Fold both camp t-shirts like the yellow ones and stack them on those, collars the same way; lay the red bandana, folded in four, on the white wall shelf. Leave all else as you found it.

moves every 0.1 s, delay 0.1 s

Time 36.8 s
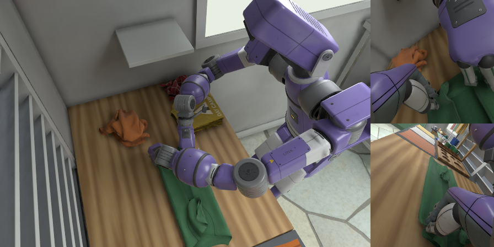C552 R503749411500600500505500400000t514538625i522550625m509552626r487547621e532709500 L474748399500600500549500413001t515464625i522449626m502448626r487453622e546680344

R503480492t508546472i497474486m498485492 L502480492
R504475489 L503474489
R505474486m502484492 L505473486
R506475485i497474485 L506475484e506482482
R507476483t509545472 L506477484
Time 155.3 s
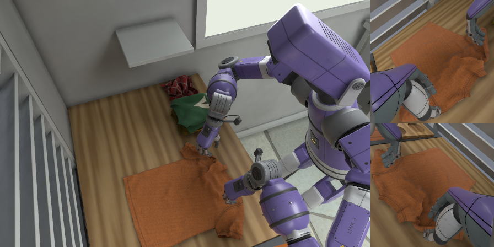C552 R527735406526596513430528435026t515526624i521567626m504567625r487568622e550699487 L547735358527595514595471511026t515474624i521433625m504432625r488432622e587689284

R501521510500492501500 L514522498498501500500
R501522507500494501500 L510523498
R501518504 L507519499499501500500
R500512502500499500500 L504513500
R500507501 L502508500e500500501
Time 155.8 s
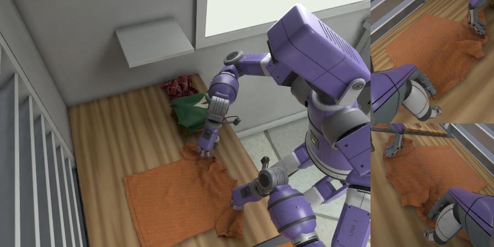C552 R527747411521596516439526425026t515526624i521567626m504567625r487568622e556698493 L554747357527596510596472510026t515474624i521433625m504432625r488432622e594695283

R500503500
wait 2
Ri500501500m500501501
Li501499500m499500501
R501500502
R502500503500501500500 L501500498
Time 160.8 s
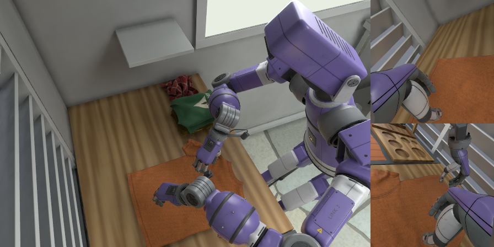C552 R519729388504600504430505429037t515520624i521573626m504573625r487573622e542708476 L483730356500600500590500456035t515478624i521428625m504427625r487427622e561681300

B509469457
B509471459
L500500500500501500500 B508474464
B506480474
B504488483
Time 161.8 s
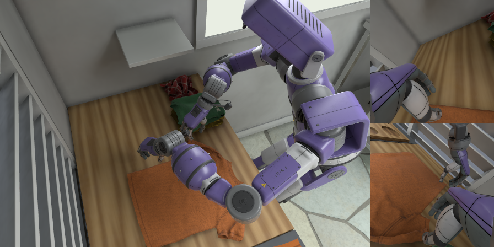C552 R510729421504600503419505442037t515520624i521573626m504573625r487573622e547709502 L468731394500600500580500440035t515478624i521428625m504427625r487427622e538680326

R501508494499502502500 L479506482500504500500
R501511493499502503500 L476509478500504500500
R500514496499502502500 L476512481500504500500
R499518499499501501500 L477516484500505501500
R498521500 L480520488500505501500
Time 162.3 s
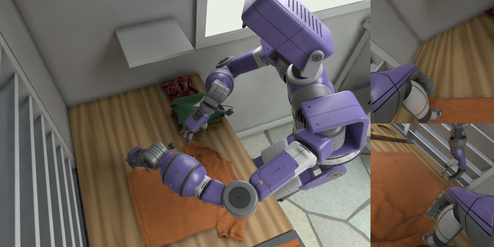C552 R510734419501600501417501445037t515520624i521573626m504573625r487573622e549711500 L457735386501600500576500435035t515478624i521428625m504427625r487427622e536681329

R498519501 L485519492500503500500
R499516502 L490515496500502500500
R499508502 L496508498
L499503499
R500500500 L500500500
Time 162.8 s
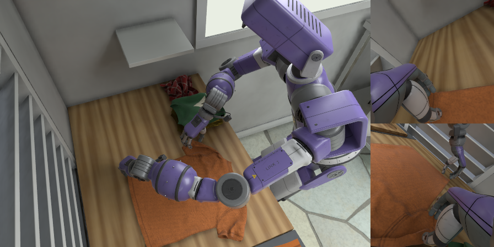C552 R509743420500600501417501445037t515520624i521573626m504573625r487573622e553714502 L450743382500600501572500431035t515478624i521428625m504427625r487427622e533684336

hold
L500501501
R501503501499501500500 L499504501
R501507502 L498507501
R501511502 L498511501
R501514501 L498514501499500501500
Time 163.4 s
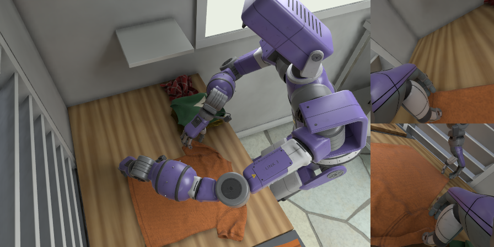C552 R509744420500600500416500446037t515520624i521573626m504573625r487573622e555714503 L449744382500600500572500431035t515478624i521428625m504427625r487427622e533685338

R501513500 L499513501
R500509500 L500508501
L500505500
hold
R500501500
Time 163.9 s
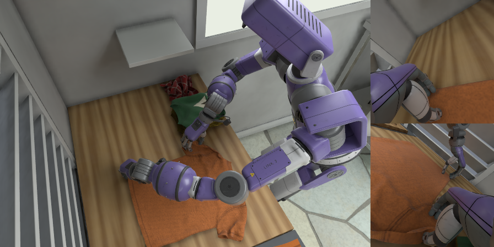C552 R509750420500600500416500446037t515521624i521573626m504573625r487573622e557715503 L449750383499600500572500431035t515478624i521428625m504428625r487427622e533687340

hold
Rt500502500i500496499m500497500r500497500 L501502499t500496500i500503500m500503500r500503500
Rt500504500i500494499m500495500r500495500 L501502498t500494500i500505500m500505500r500505500
Rt500504500m500495500r500495500 L502502497i500505500m500505500r500505500
Rt500504500i500496500m500495500r500494500 L502502497t500495500i500505500m500505500r500505500
Rt500504500i500497500m500495500r500494500 L502502497t500495500i500505500m500505500r500505500
Rt500504500i500497500m500495500r500494500 L503502497t500496500i500505500m500505500r500505500
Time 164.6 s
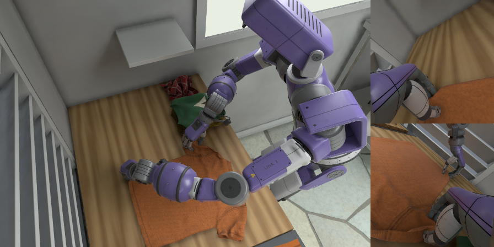C552 R510750420500600500416500446028t515524624i521567625m504568625r487567622e557715503 L449750382499600500572500431024t515473624i521434626m504433625r488433622e533687339

Rt500504500i500496500m500495500r500494500 L503502497t500495500i500506500m500505500r500505500
R500501500t500504500m500495500r500494500 L502502497t500496500i500506500m500505500r500505500
Rt500505500i500496500m500495500r500494500 L502502497t500496500i500506500m500505500r500505500
Rt500505500i500496500m500494500r500494500 L503502497t500495500i500506500m500505500r500505500
Rt500505500i500496500m500494500r500494500 L503502497t500495500i500506500m500505500r500505500
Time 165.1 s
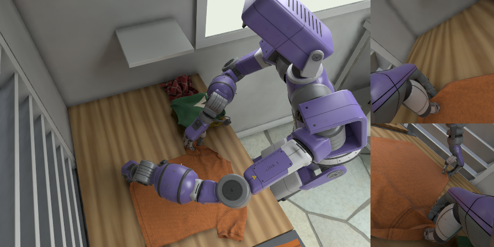C552 R510750420500600500416500446016t515530624i521562625m504560626r487557622e557715503 L451750381499600500572500431008t515466625i521443626m504442625r487442622e535688337

Rt500505500i500495500m500494500r500494500 L503502497t500495500i500507499m500505500r500505500
R501502501t500505500i500495500m500494499r500494500 L503503497t500495500i500507499m500505500r500505500
Rt500506500i500495500m500494499r500495499 Lt500494499i500507498m500505500r500506500
Rt500506500i500494500m500494500 Lt500495500i500503499m500506500r500505500
R500502500t500507500i500493500m500494500 Lt500495499i499504499m500502499
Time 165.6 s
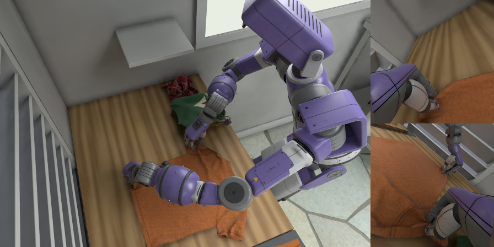C552 R510749420500600500416500446004t515535625i521556626m504552626r487548622e557715503 L452749380499600500572501431001t515463626i522447626m504448626r487451622e535688336

Rt500508499i500492499 Lt502477492i498514495m501506497
Rt500506498i500496498m500497498 Lt504461480i497524489m501511493
Rt502525490i498486494m501491495 Lt507452470i497530484m501515491
Rt505541479i497478489m502486492
R500501501t507550471i497473485m502483491 L500502499
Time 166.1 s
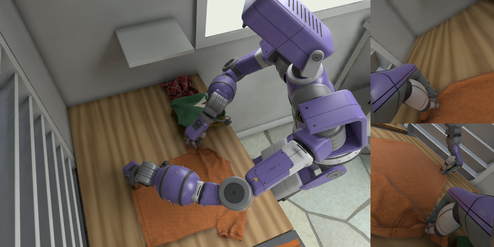C552 R510749420500600500416500446000t515536626i521551626m503550626r487547621e557715503 L452749380499600500572500431000t516462626i521448626m504449626r487453622e535688335

R500495500501501501500 L501500499501500500500
R501487498m502483490 L501496499501501501500t506453471
R503478494502501501500 L501491497502501502500e503495491
R504471490503502501500i496471484e482497485 L501487496503500503500
R506469485503503502500e479497477 L502487495504500503500
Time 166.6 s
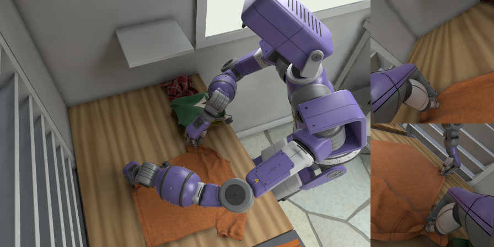C552 R510744419499600501415500447000t515539625i522552626m504551627r487547621e555715501 L452748379498600501572502430000t516461625i521448626m505448626r487453622e536687333

R508472481504503502500 L503489495504501504500
R509475477504503502500 L503490493504501505500
R510479474505503502500 L503492492504501504500
R511483471505502503500 L504494491505501504500
R511486471504502503500 L504495491505501504500
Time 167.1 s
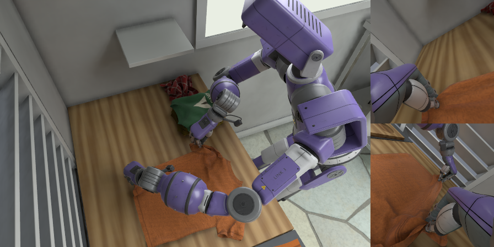C552 R515729407495599510412500452000t515539625i522552626m504551627r487547621e543715479 L453741376490599509570514430000t516461625i521448626m505448626r487453622e542687325

R509490476503502502500e485492468 L503497493504500503500
R507494483503502501500e484487479 L502497495502500503500
R504498491e490491489
R501499497
Rt507547471
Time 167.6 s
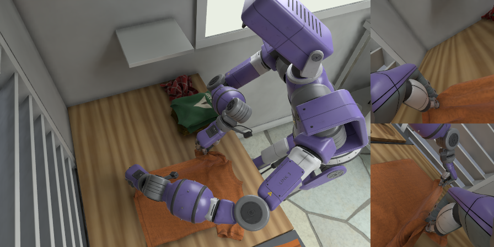C552 R519725398492599515411500454000t515539625i522552626m504551627r487547621e537711469 L454740373485598514569521430000t516461625i521448626m505448626r487453622e545688322

hold
hold
hold
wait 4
R503502494501501501500 L501501498502500501500
R505504487502502501500 L502502496503501502500
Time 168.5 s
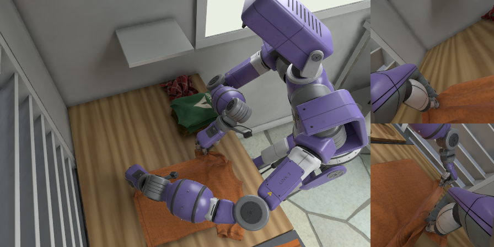C552 R519725398492599515411500454000t515539625i522552626m504551627r487547621e537711469 L454740373485598514569520430000t516461625i521448626m505448626r487453622e545688322

R508506478503502501500e492491476 L503504493504501504500
R510509474505503502500e481476473 L503505492505501505500
R511513473505504503500e481472471 L503506492505501505500
R510516475505503502500e489479470 L503506492505500505500
R509519477505503502500e497488471 L504508493505501504500
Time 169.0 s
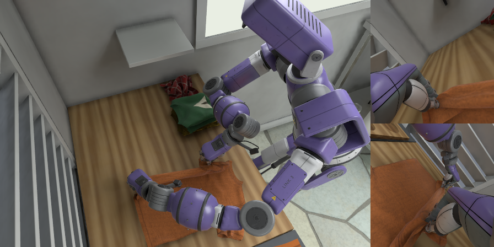C552 R523730386489597523409499460000t515539625i522552626m504551627r487547621e531702453 L456742370478595523565532431000t516461625i521448626m505448626r487453622e551693320

R508521480504503502500e504497475 L503508494504501504500
R507525482503502501500 L502508495504500504500
R506527485503502501500 L501508496503500503500
R504522490 L501506497502501503500
R502515494501500500500 L501505498
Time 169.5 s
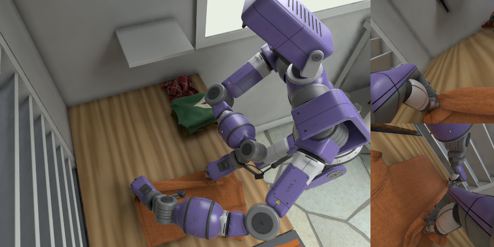C552 R527742377488594531407500464000t515539625i522552626m504551627r487547621e534702443 L457746367472592529563540433000t516461625i521448626m505448626r487453622e554698320

R501509498 L500503499501500501500
R501503499500500500500
hold
hold
hold
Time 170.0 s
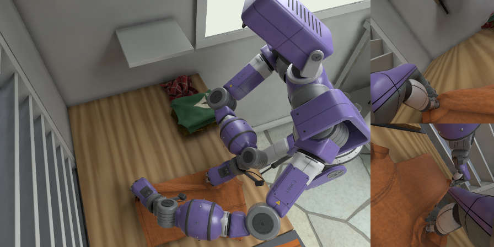C552 R527746375488594532407500464000t515539625i522552626m504551627r487547621e536704442 L457747367471590531562543434000t516461625i521448626m505448626r487453622e555699321

R498495504499499500500 L499499501499500499500
R497489509497498499500 L499497503498500498500
R495483514496497498500 L498496505496499496500
R493480518495496497500 L497495507495499495500
R492479522494495497500e486492533 L496495508495499495500
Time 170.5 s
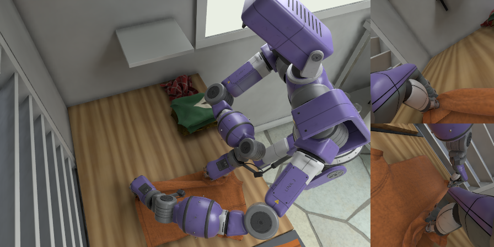C552 R526740380488596527408500461000t515539625i522552626m504551627r487547621e533703447 L457746368475593527564537432000t516461625i521448626m505448626r487453622e553697320

R491482524494494497500 L496496509494500495500
R490488526493493496500 L496497510494500494500
R489493528493493496500 L496498510494499494500e485486506
R489497529493493496500 L495500511494499494500
R489500530493492495500 L494501511494499494500
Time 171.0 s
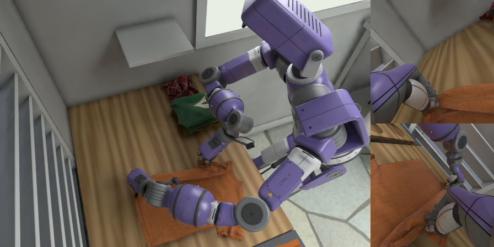C552 R520733394493599511414499449000t515539625i522552626m504551627r487547621e529700475 L454744373485598515568521430000t516461625i521448626m505448626r487453622e544689323

R489503530493492495500 L494504511494499494500
R489505528493492496500e511491551 L494503511495499496500
R491505522495493496500 L496503508496499497500
R493505516497495497500 L497503505497499497500
R496503508
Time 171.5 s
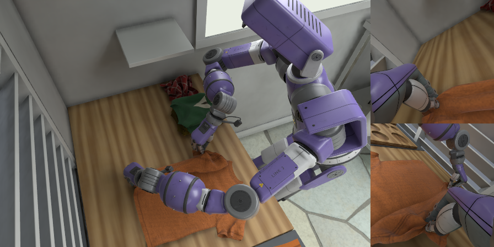C552 R515736407499600500422500438000t515539625i522552626m504551627r487547621e534696498 L452746378493600506571509430000t516461625i521448626m505448626r487453622e538687330

L499500501
R500500500
L500500500
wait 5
R499501503 L499501501
R498502507499501500500 L499502502499500500500
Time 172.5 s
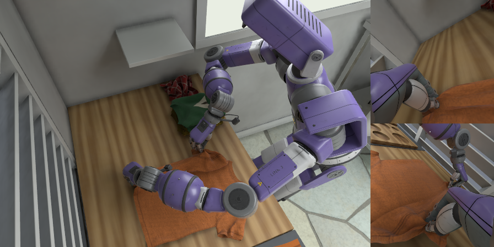C552 R515736408499600500422500438000t515539625i522552626m504551627r487547621e534696499 L452746378494600506571509430000t516461625i521448626m505448626r487453622e538687330

R496503511499502500500 L499502503499501499500
R495504514500503500500 L498502503499501499500
R494505515500503500500 L497503503499500499500
R494505515500503500500 L497503503
R496504512 L498502503499500499500
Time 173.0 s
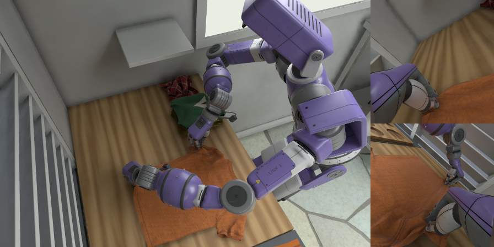C552 R512738415499600499419499441000t515539625i522552626m504551627r487547621e538695506 L451747380495600505571507429000t516461625i521448626m505448626r487453622e536687334

R497503509500501499500 L499502502
R498501505500501499500 L499501501499500500500
hold
L500500500
hold
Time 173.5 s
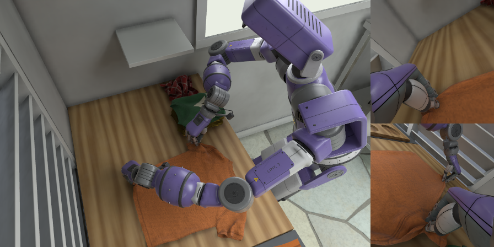C552 R511739418500600500418500443000t515539625i522552626m504551627r487547621e539695508 L450748380496600503571505429000t516461625i521448626m505448626r487453622e536687335

hold
hold
R503498494500497500500 L501499498501500500500
R505496487500494500500 L502498496502500501500
R508494480500490500500 L503496494502500503500
R510493475500487500500e487497483 L504496492503500504500
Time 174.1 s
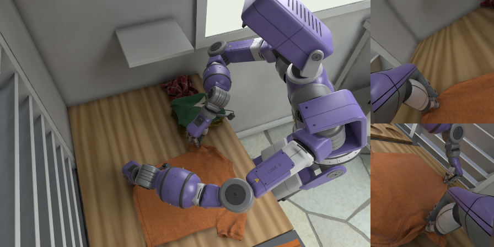C552 R512738415500600499421500439000t515539625i522552626m504551627r487547621e538695506 L451748380495600505570507429000t516461625i521448626m505448626r487453622e536687333

R511492472500485500500e485495481 L504496491504501504500
R511493472500484500500e486496480 L504496491504501504500
R511494473500483500500e488496481 L504496492504501504500
R510496476500483500500e490496483 L504498493504501503500
R508498479500483500500e491495485 L503498493504501503500
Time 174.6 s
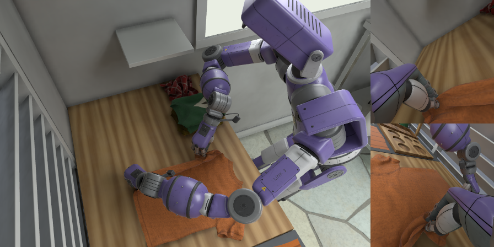C552 R517734401500600500441500420000t516539625i522552626m504551627r487547621e531693496 L453745376488599512569517429000t516461625i521448626m505448626r487453622e542689326

R507501481500484500500e492496488 L503500494504500504500
R507503483500484500500e494496489 L502500494504500504500
R506505484500483500500e494496489 L502501495503501503500
R505507486499483500500e495497490 L501501496503501503500
R506509487499483500500 L502502496503501503500
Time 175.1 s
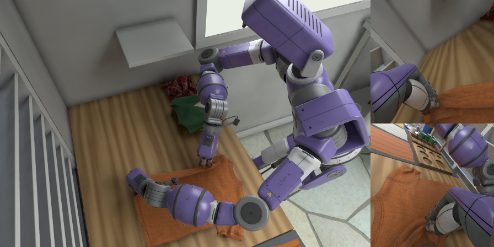C552 R522736389500600500472500404000t516540625i522552626m504550627r487547621e526691487 L454745372481596519566527430000t516461625i521448626m505448626r487453622e547692323

R505508488500483500500 L502500495503500503500
R504508490500484500500 L502501496503500503500
R503508492500484500500 L501502496503500503500
R503507493500483500500 L501501496503500503500
R503506493500483500500 L501501496503500503500
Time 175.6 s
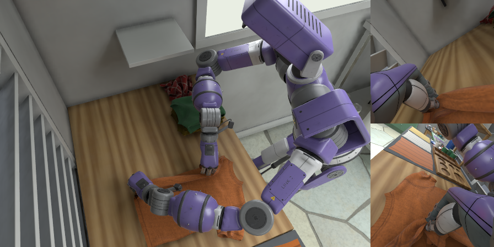C552 R524740384499600500503500400000t516541625i522552626m504550627r487547621e524689481 L455745370476594525564534431000t516461625i521448626m505448626r487453622e550695321

R503506493500483500500 L501502497503500502500
R502506495500483500500 L501503497503500502500
R502506495500483500500 L501503497503500503500
R502506496500483500500 L501503497502500503500
R502506497500484500500 L501503497502500502500
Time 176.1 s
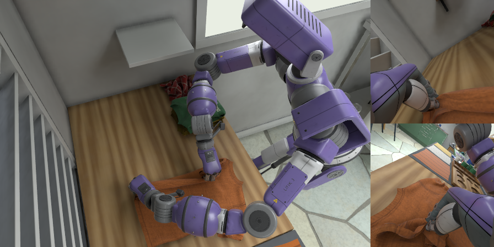C552 R525743380499600499535500406000t515541625i522552626m504550627r487547621e523689475 L456746369471591530562541433000t516461625i521448626m505448626r487453622e553699322

R502505498500487500500 L501502497
R501504499501491500500 L501502498501500501500
R500502500500495500500
hold
hold
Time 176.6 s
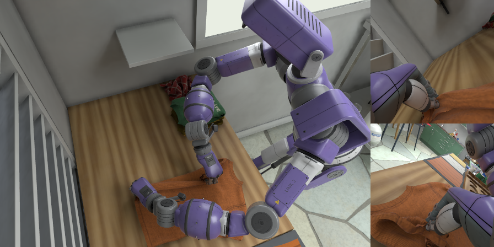C552 R525745380499600499551500414000t515541625i522551626m504550627r487547621e523690471 L456747368470590532562544434000t516461625i521448626m505448626r487453622e554700322

hold
hold
R500501499501500500500t506544473i496472485 L499499500498501498500
Rt504532482i497482491m501491493r500506501 L499498500495500495500t504466482i498519491m499508495r499495500
R500501499501500500500t501505496i499502498m500507497r499515501 L499498499494500494500t500493495i499499498m499493498r500489500
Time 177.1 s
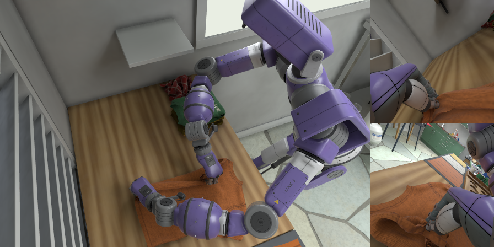C552 R525745379499600500551500414000t515541625i522552626m504551627r487548621e523690471 L456747368473592529563539433000t516461625i521447626m505447626r487452622e553698321

R500501500501500500500t500485500i499516500m500518499r499519501 L500499499494500495500t499514499i500485499m499486499r499480500
R500501499501500501500t500481500i499520500m500518499r501512500 L500499498494500495500t499517500i500481500m500484500r500485500
R500501499501500501500t500480501i499515499r501510499 L500499498494500494500t499518501i500484500m500488501r501490500e491486498
R500501499t500492500i499505499m500504500e498496497 L501500498494500494500t500507500i500495499m500495500r501495500
R500501499501500500500t500499500r500504500 L501501497494500494500t500501500i500501499m500499500
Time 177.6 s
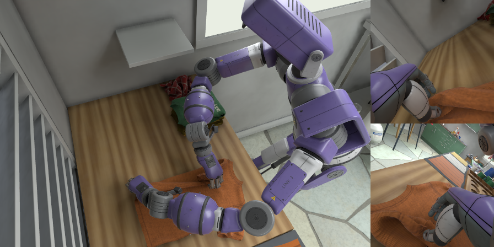C552 R525746379499600502551502414033t515523624i521571625m504570625r487568621e522689470 L456747366482597519566526429033t515477624i521428626m504430625r487432622e549693321

R500500498501500501500i500498500 L501501497494500494500
R500500498501500501500 L501501497494500494500
R500500498501500501500 L501500496494500495500
L501501495494500494500
R500500498501500501500 L501501495494500494500
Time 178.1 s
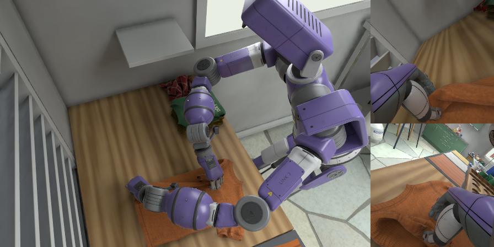C552 R525746378497600503551504414031t515523624i521570625m504570625r487571622e522688468 L457747364493599508568511427032t515477624i521430625m504430625r488430622e545688321

R500500497502500501500 L501500495494500495500
R500500497 L502500493494500495500
R501500496501501500500 L503500492494500494500
R501500494502502501500 L504501488494500494500
R502499492503502502500 L506500484494500495500
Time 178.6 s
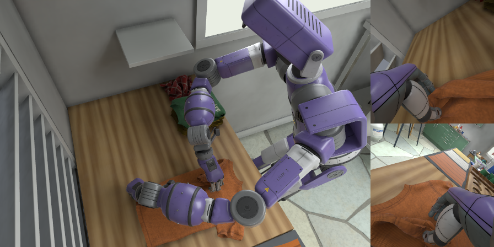C552 R526746377496600506550507414031t515523624i521570625m504570625r487571622e521687466 L459748360503600496568495427031t515477624i521430625m504430625r488430622e542684323

R502497490504503503500 L507500481496500497500
R503495489504504503500 L508499480498500498500
R503492490504505502500 L509497481
R503489492504506502500 L509493484
R503486493504507502500 L509490487
